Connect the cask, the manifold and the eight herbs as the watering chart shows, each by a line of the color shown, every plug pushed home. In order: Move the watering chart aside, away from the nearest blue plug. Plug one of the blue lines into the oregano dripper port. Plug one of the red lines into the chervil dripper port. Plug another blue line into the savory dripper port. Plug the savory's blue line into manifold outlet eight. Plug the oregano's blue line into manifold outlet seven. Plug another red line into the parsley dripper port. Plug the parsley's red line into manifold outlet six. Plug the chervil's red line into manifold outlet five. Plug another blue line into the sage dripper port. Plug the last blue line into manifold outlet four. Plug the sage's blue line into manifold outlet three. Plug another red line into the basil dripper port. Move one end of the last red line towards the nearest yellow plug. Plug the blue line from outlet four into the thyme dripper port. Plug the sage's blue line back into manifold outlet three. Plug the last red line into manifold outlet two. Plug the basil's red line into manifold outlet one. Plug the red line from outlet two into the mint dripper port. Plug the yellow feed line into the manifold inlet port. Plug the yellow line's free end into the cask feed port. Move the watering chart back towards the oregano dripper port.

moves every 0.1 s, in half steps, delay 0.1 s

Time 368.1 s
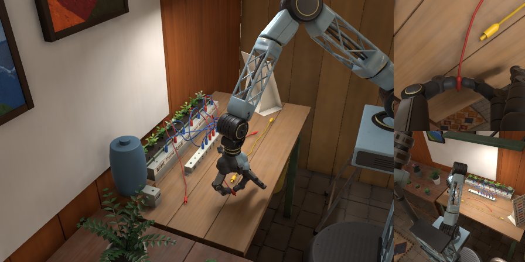C531 R523732515501600497592500539006t500483658i530615665m500513660r470618663e582576565

hold
hold
R499472502504502501500
R498446508510502503500
R487432530524504505500
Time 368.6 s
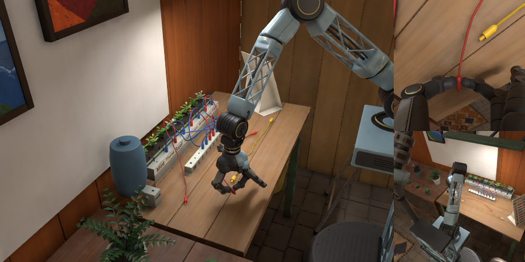C531 R523728515501600499593500538006t500483658i530615665m500513660r470619662e583575564

R473444557538504507500
R460464574548506508500e511480414
R455482581555506510500e495500405
R452490580559504513500e483518403
R449494575558504515500e476532403
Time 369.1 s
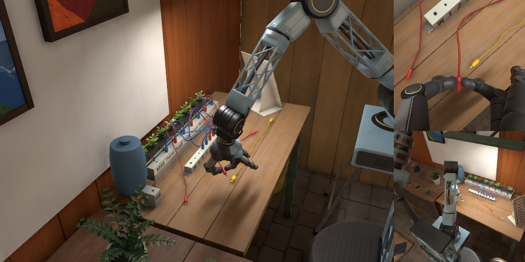C531 R515718532495594534594493533006t500483658i530615665m500513660r470619662e588568549

R452494571559504517500e472542404
R453496567559504517500e467554407
R455496568559502519500
R459498569559502519500
R464502573560504522500
